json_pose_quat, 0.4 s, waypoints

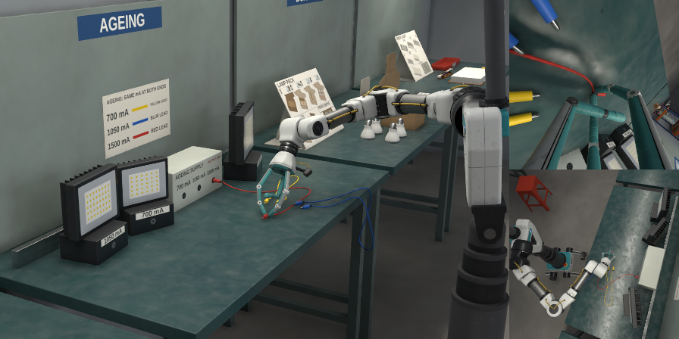R 646 -39 9, 16 61 -77, 20 75 63, 34, tips 0 53 154, 8 3 199, -8 3 199. Base. Camera 248 2017 811, 20 -93 -30, -98 -21 1
{"arm": {"position": [0.646, -0.039, 0.009], "rotation": [0.043, 0.120, 0.934, 0.333], "gripper": 0.034, "thumb": [0.000, 0.053, 0.154], "index": [0.008, 0.003, 0.199], "middle": [-0.008, 0.003, 0.199]}, "base": [0.000, 0.000, 0.000]}

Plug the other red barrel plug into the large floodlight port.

{"arm": {"position": [0.648, -0.048, 0.049], "rotation": [0.042, 0.121, 0.935, 0.332], "gripper": 0.045, "thumb": [0.000, 0.053, 0.155], "index": [-0.017, -0.002, 0.189], "middle": [0.017, -0.001, 0.189]}, "base": [0.000, -0.001, 0.000]}
